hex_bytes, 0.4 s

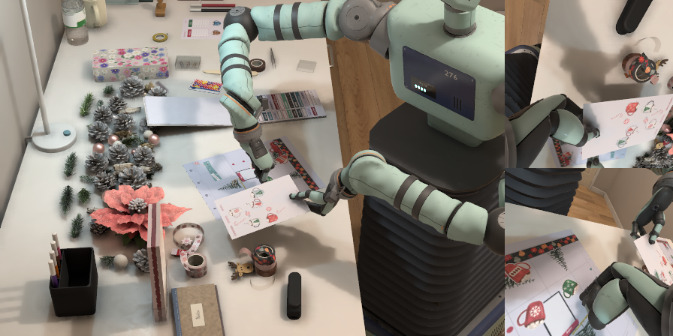R 17 1272 1498, -15 95 28, 59 32 -75, 0, tips 18 37 68, 14 40 105, 5 37 63. L 95 1208 1343, -90 19 40, -24 -97 -8, 0, tips 13 -34 104, 18 -40 105, 4 -42 104. Camera 1300, 0 64 77, 100 0 0

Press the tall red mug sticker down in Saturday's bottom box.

81683B8237FA7E17C5FFF800800800800800800800800800800800800800800800FFF800800800800800800800800800
